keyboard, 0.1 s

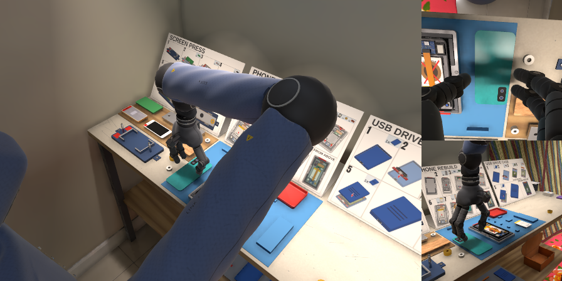R -84 801 801, -1 100 1, -73 -1 69, 69, tips 0 -46 176, 15 45 178, -15 45 178. Camera 860, -1 66 75, 100 1 0

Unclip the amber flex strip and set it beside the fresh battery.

> d13 r5 s11 x1
